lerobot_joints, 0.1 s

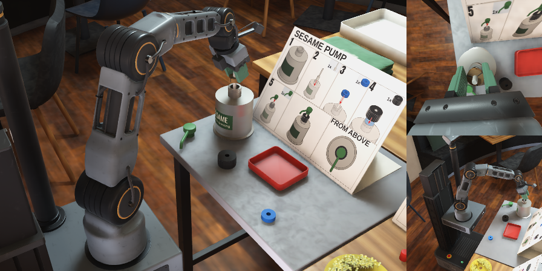R joints -26 13 93 -9 52 -158, 532 199 191, 39 5 -92, 13 -99 0, 33. Torso joints 343. Base. Camera -174 -798 885, 41 69 -60, 86 -52 -1
{"j1.pos": -25.5, "j2.pos": 13.5, "j3.pos": 92.7, "j4.pos": -9.0, "j5.pos": 52.2, "j6.pos": -157.7, "grip.pos": 35, "t1.pos": 342.9, "forward.pos": 0.0, "left.pos": 0.0, "turn_left.pos": 0.0}

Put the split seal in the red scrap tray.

{"j1.pos": -25.5, "j2.pos": 12.8, "j3.pos": 88.9, "j4.pos": -8.5, "j5.pos": 56.6, "j6.pos": -158.5, "grip.pos": 0, "t1.pos": 342.9, "forward.pos": 0.0, "left.pos": 0.0, "turn_left.pos": 0.0}
